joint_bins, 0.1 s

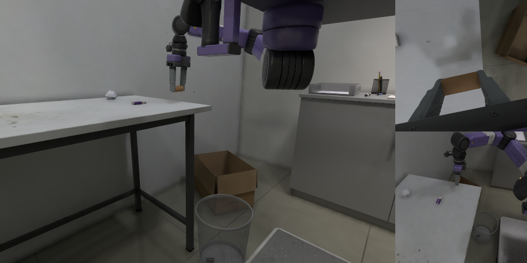R joints 54 107 -77 103 -74 95 -136, 808 -30 816, 8 1 -100, 13 -99 0, 57. Torso joints 79. Camera 55 645 882, 66 -71 -26, -73 -68 1

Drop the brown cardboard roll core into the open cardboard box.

128 130 130 126 130 130 127 126 128
